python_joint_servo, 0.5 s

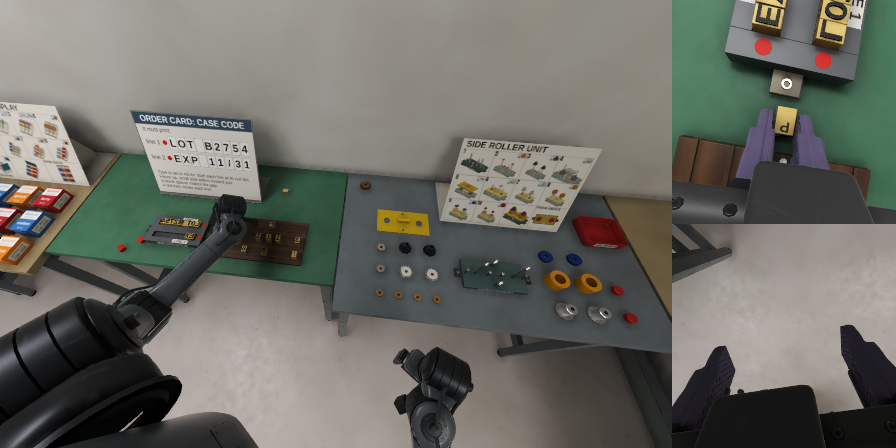R joints -1 10 -36 114 24 -109 13, 350 -100 922, 0 0 -100, 0 -100 0, 94. L joints -13 31 14 87 40 -97 74, 258 653 881, -32 42 -85, 80 60 0, 20. Torso joints 547. Base. Head 42 59. Camera 211 46 1666, 39 35 -85, 67 -74 0
right.servo_j([-0.025, 0.180, -0.625, 1.995, 0.422, -1.896, 0.234])
right.gripper.move(0.094)
left.servo_j([-0.219, 0.548, 0.236, 1.512, 0.699, -1.688, 1.293])
left.gripper.move(0.020)
torso.move(0.547)
base.move(0.000, 0.000, 0.000)
head.move(0.734, 1.021)

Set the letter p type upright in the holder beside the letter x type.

right.servo_j([-0.024, 0.180, -0.626, 1.995, 0.422, -1.895, 0.234])
left.servo_j([-0.233, 0.568, 0.238, 1.544, 0.704, -1.721, 1.292])
left.gripper.move(0.000)
head.move(0.731, 1.022)
